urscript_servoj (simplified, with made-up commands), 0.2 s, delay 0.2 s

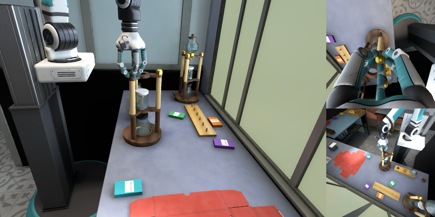R joints 41 0 126 0 54 -150, 359 -253 335, 0 0 -100, -32 95 0, 24, tips 0 -20 148, 19 -6 148, 12 16 148, -12 17 148, -20 -6 148. Torso joints 732. Base. Camera 326 -981 531, 20 88 -43, 98 -20 4
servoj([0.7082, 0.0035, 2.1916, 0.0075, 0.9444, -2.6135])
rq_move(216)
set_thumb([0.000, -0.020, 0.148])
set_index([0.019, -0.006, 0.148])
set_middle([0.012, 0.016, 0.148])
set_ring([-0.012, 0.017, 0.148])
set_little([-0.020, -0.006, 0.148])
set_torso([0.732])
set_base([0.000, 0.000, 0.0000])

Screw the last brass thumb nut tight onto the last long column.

servoj([0.7092, 0.0060, 2.1911, 0.0105, 0.9436, -1.7712])
rq_move(245)
set_thumb([0.000, -0.004, 0.138])
set_index([-0.003, 0.001, 0.133])
set_middle([-0.001, -0.002, 0.134])
set_ring([0.002, -0.002, 0.133])
set_little([0.003, 0.001, 0.133])
set_base([0.000, 0.000, 0.0002])
